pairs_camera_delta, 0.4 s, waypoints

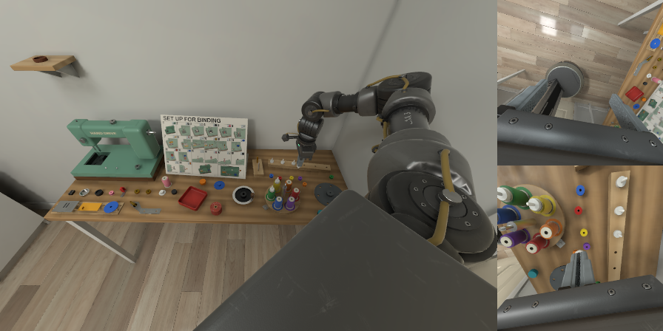R 233 -11 845, 0 68 74, 1 -74 68, 4. L -425 180 194, 0 68 73, -1 -73 68, 110. Base. Camera 746, 0 -68 -73

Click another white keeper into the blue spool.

R: position x=-81 y=+58 z=-111 rotation rx=-0.6 ry=+0.0 rz=+0.1 grip=-4 | L: position x=+0 y=+0 z=+0 | base forward=+0 left=+0 turn_left=+0.0
